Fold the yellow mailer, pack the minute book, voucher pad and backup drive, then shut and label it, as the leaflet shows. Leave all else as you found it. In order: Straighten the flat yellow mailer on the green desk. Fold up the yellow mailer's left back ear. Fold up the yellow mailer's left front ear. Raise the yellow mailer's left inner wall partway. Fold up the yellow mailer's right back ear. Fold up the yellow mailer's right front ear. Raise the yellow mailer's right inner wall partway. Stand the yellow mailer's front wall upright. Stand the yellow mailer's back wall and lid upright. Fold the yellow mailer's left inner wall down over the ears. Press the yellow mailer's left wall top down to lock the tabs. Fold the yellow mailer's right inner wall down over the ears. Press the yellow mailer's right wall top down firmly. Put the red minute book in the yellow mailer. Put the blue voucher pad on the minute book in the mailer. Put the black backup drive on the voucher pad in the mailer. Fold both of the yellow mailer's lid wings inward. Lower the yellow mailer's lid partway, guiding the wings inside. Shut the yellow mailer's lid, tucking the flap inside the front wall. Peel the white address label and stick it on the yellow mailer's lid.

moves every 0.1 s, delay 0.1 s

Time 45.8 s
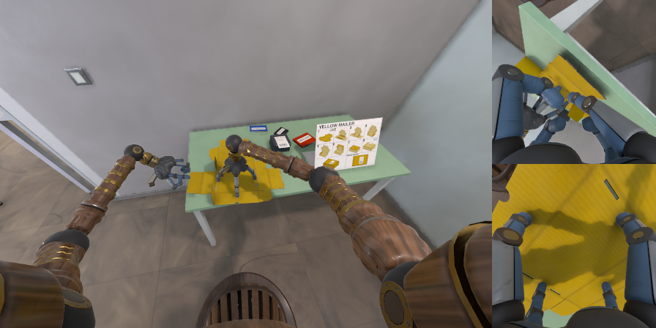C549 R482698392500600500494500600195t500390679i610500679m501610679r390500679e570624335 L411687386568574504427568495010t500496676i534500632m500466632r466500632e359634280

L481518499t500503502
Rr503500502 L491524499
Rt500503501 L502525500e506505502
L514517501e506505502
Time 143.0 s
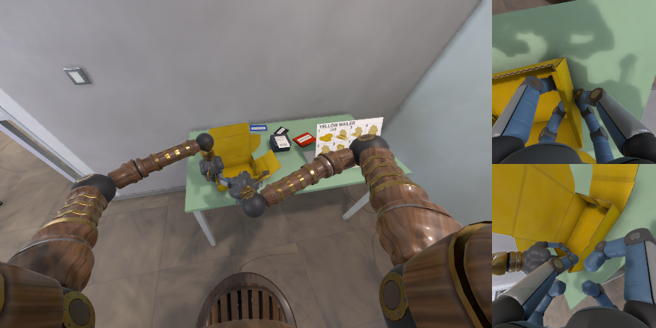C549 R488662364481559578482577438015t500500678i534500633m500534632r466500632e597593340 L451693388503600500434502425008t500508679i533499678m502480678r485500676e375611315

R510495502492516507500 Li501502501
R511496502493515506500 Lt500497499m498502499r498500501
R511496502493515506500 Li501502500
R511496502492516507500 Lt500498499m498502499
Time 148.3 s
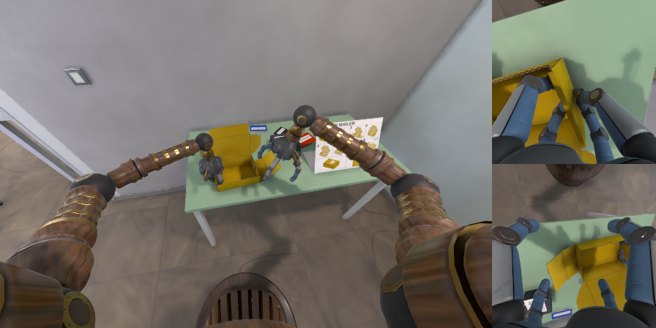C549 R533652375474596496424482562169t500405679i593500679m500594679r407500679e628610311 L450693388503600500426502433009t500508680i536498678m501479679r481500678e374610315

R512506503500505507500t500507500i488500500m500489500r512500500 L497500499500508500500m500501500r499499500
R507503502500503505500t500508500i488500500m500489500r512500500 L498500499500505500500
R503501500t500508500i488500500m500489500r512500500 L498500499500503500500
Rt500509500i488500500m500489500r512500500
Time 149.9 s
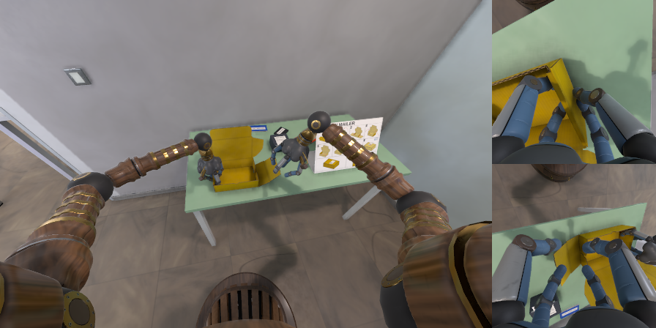C549 R539655376463593499431473568061t500456680i535500679m500536679r465500679e632618302 L449693388503600499418502443009t500508680i536497678m501479679r480500678e373609316

Rt500503498i491500497m500493497r509500497
Rt500501500i499500500m500499500r501500500
hold
Rt500506499i495500498m500495498r505500498
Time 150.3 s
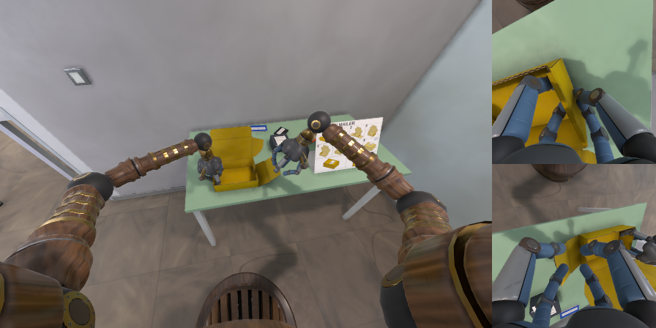C549 R539655376463593499431473568047t500464678i530500678m500531678r470500678e632618302 L449693388503600499418502443009t500508680i536497678m501479679r480500678e373609316

Rt500501501i501500501m500501501r499500501 Lt500497497m499504500
Rt500501500i499500500m500499500r501500500 Lt500491494m499508496
Rt500505498i493500497m500493497r507500497
Rt500501500i502500501m500502501r498500501 L500499499
Rt500500501
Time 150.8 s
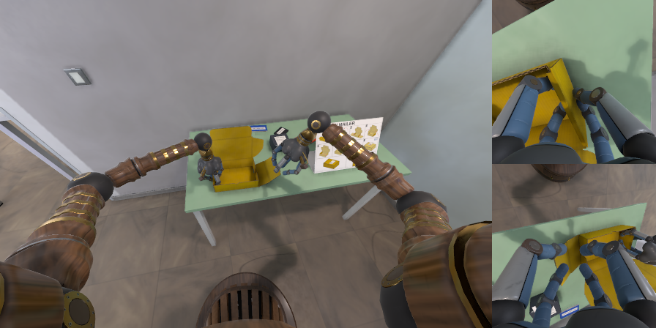C549 R539655376463593499431473568040t500468678i528500677m500528677r472500677e632618302 L449693388503600499418502443007t500508679i536498678m501481679r480500678e373609316

hold
hold
hold
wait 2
R505503506500500501500
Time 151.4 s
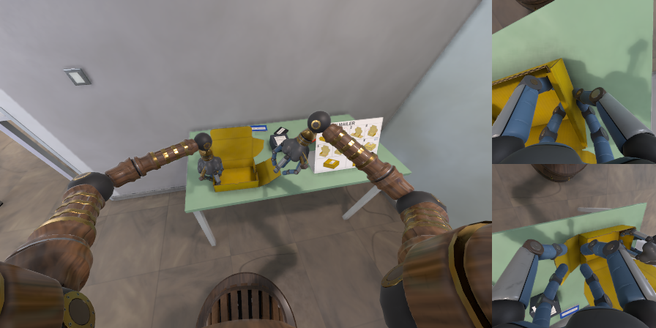C549 R539655376463593499431473568044t500468679i531500679m500532679r468500679e632618302 L449693388503600499418502443007t500507679i536498678m501480679r480500678e373609316

R511507514500499502500 L499500499
R518513523500497504500e498500503 L500502499
R524517531499496506500e496499506 L500503499
R528520536499495506500e493500509 L500503499
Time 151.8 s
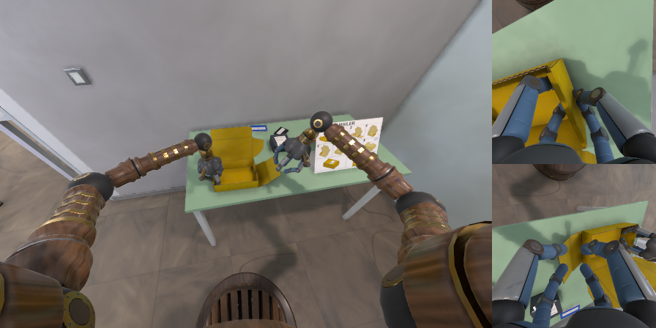C549 R543658382459591497431471566044t500468679i531500679m500532679r468500679e632618302 L449693388503600499418502443007t500507678i536498678m501480679r480500678e373610316

R528521537500495507500e490500512 L500504499
R523523536500497508500 L500504499
R519526532500498510500 L500505499
R513533523500499512500
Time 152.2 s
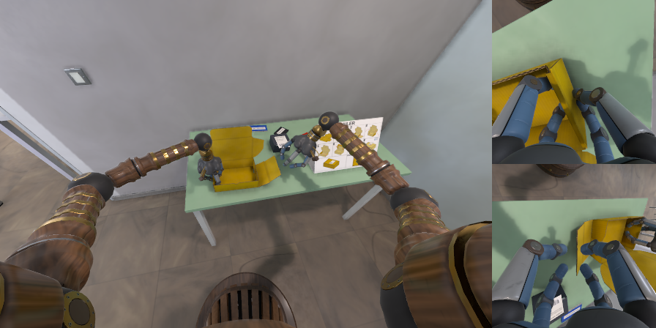C549 R554667398449586492430464562044t500468679i531500679m500532679r468500679e628618307 L449694388503600499418502443007t500507678i536498678m501481678r480500678e373610316

R509538513499500512500
R505533505499501509500
R503523501500501506500e491508501
R501511499 Lm497506497
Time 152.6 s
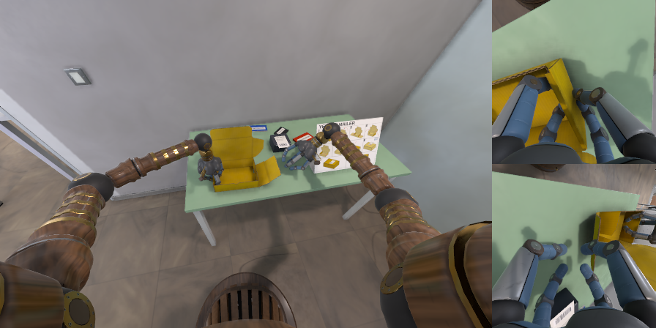C549 R559682405435576490437454562044t500468679i531500679m500532679r468500679e620624309 L448694388503600499418502443006t500507678i536498678m502481678r480500678e373610316

R500503498
hold
R499499499
hold
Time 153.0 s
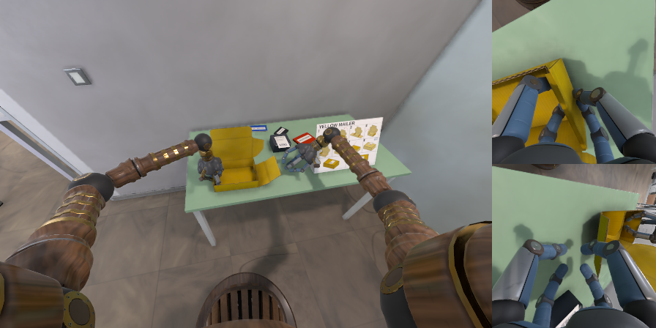C549 R559685405434574490438452562044t500468679i531500679m500532679r468500679e620625308 L449694388503600499418502443006t500507678i536498678m501481678r480500678e373610316

hold
R495501497
R489504494500501500500
R482505493500502501500
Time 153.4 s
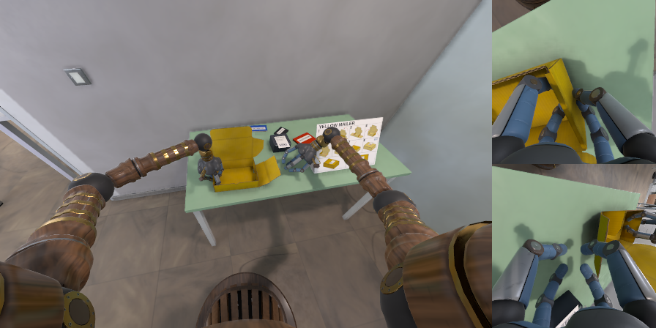C549 R558685405434574491438453562044t500468679i531500679m500532679r468500679e620626308 L449694388503600499418502443006t500507678i536498678m501481678r480500678e373610316

R477502493500501502500
R472498493499500505500
R468493494499500508500e489508502
R466491495499500510500e489508502
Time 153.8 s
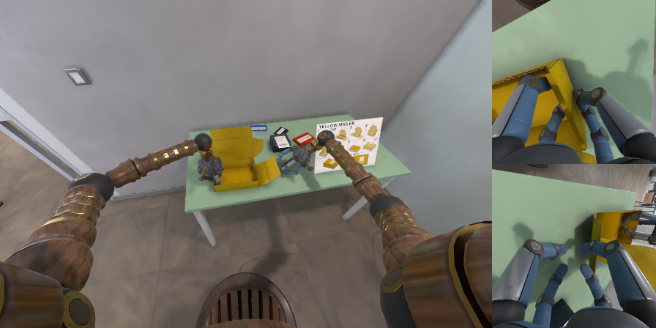C549 R549686403431572491441451563044t500468679i531500679m500532679r468500679e617631306 L449694389503600499418502443006t500507678i536498678m501481678r480500678e373610316

R465489495499500510500
R464489494499500509500 L500503499
R465491494499500508500
R467493495499500507500
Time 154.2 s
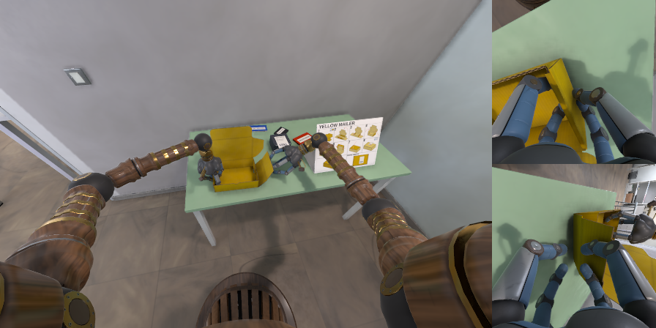C549 R534682401422561490448444564044t500468679i531500679m500532679r468500679e613635306 L449694389503600499418502443006t500507678i536498678m502481678r480500678e373610316

R469495495499500505500e488506504
R471498495500500504500e490504504
R475499495500500503500
R479501496500500500500
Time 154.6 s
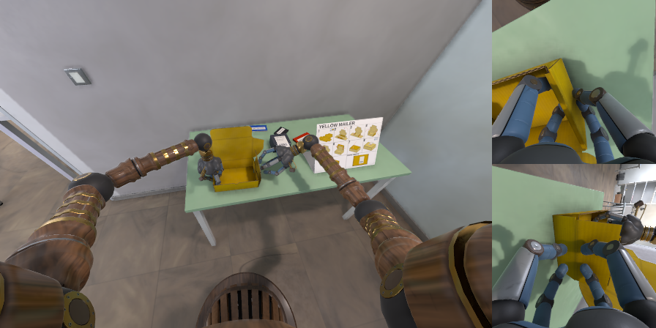C549 R520679399417555489453441565044t500468679i531500679m500532679r468500679e608638306 L449694389503600499418502443006t500507678i536498678m502481678r480500678e373610316

R484501497501500496500
R488500498502500491500m501501500
R490500498502500486500i503502501
R491501498502500483500i504503502
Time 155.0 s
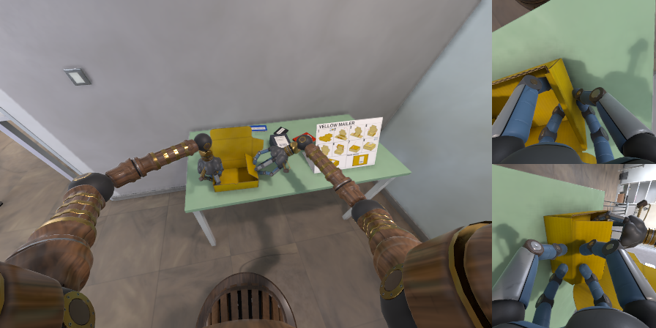C549 R514680398420559490449443564042t500468679i529498678m499530678r468500679e607638307 L448694389502600499418502443006t500507678i536498678m501481678r480500678e373610316

R491501498502500481500i504504502m501502501e503479518
R492502498503500480500i505504502e502476521
R493502498503500480500i505502502
R494503498503501481500
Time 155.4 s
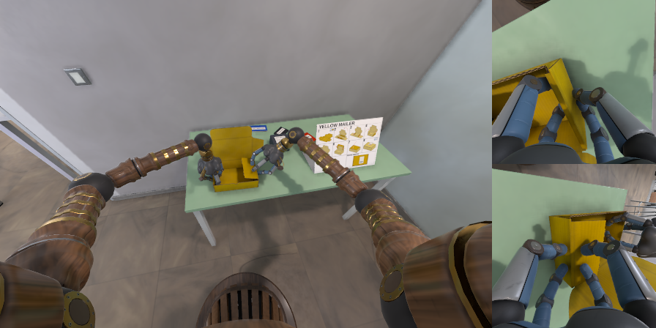C549 R511680398438578492436456563043t500468679i532501679m500531678r468500679e609630314 L449694389503600499418502443006t500507678i536498678m502481678r480500678e373610316

R495504498503500481500i499499500m500503502
R496505499502500481500
R495506499502500480500
R495509499502500480500i498499500m498501501e480478525
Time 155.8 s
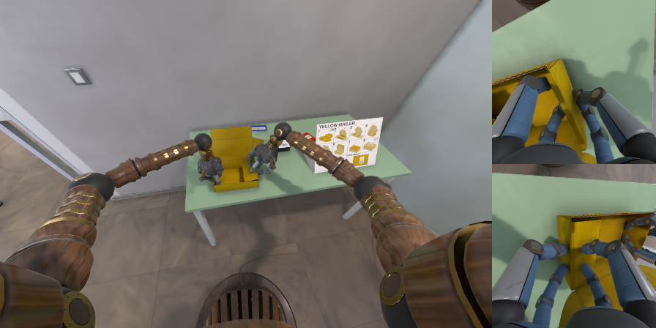C549 R510682398462592495426472562045t500468679i533501679m502532679r468500679e606622323 L449694389503600499418502443006t500507678i536498678m502481678r480500679e373610316

R497512499502500481500i498498500e478480523
R498513499502500485500e479487518
R499513499502500488500
R500513499502500492500
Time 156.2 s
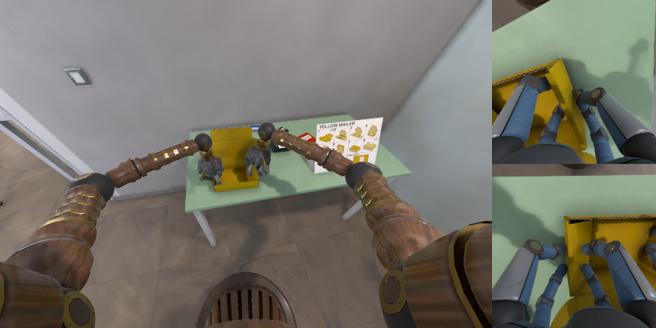C549 R509687397486599498421490561046t500468679i532501679m501534680r468500679e599614331 L449694389503600499418502443006t500507678i536498678m502481678r480500678e374610316

R500509500501500495500i499497499m498498499
R501505500i498497499
Rm499498499
hold
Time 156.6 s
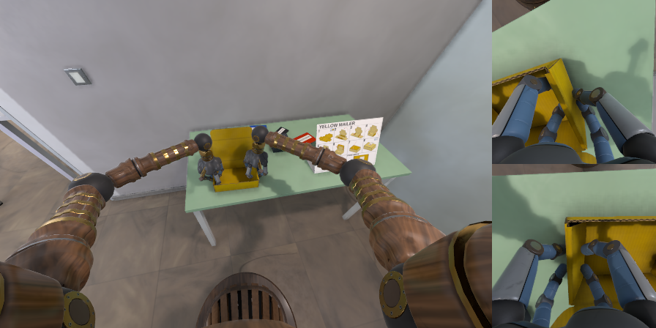C549 R509691397494600499421496561045t500468679i532500679m499533679r468500679e595613333 L449694388503600499418502443006t500507678i536498678m502481678r480500678e374610316

Rm500498499
Rt500503500i500499500r503500500
R502500499500500503500t500509500i501500500m500499500r509500500
R504499500499500507500t500502500r513500500
R506499500499500510500t500505497i491500497m500490496r507501496
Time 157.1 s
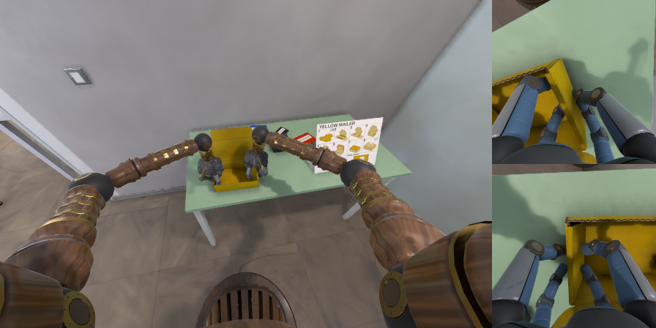C549 R509691397493600499421495561043t500470680i532500679m500533679r470499680e596614333 L449694388503600499418502443006t500507678i536498678m502481678r480500678e374610316

R506499500499500511500t500514491i474499487m499473486r519501487
R505499500499500512500t500523486i462499478m499463477r532501476
R505498500499500511500t500522486i466499478m498467478r532502477
R504498499499500509500i472495482m495473482r528505480
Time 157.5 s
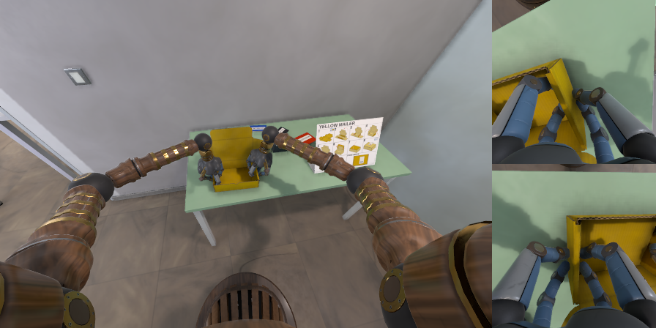C549 R511690398477597497423483561024t500478675i522503675m504522675r480496675e602619326 L449694388503600499418502443006t500507678i536498678m502480678r480500678e373610316

R503498500499500508500t500518489i473491482m492473483r522510485e506505493
R502498500499500508500i473490482m491472482r518513489
R502498500499500508500i472489481r517514489
R501498500499501507500i471487480m490471480r517515489
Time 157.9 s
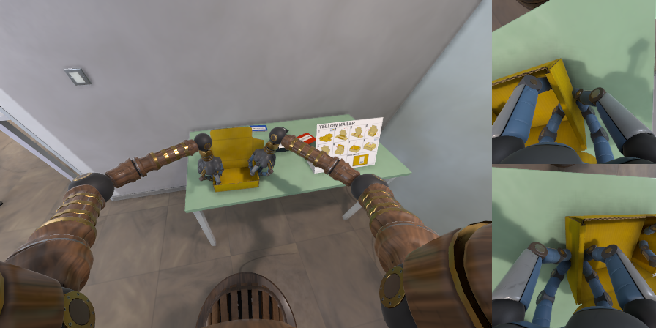C549 R511690397466594496425475561022t500481674i522506675m506522675r487492670e605622322 L449694388503600499418502443006t500506678i536498678m502480678r480500678e373610316

R501498500499501507500r516516489
Ri470485479m489470479r516517490
R500497499r516518490
Rt501517489i472485479r515519490
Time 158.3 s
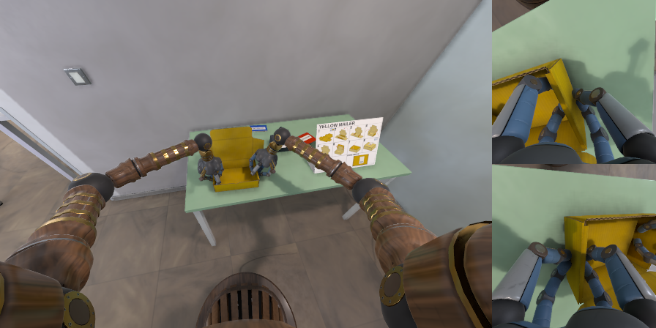C549 R511690398460591495426471561021t500481674i521505675m505521675r487492670e606624320 L449694388503600499418502443006t500506678i536498678m502480678r480500678e373610316

hold
Ri477487483m492476483r515519490
hold
R500499499499500504500t501515489i477486482r515520490
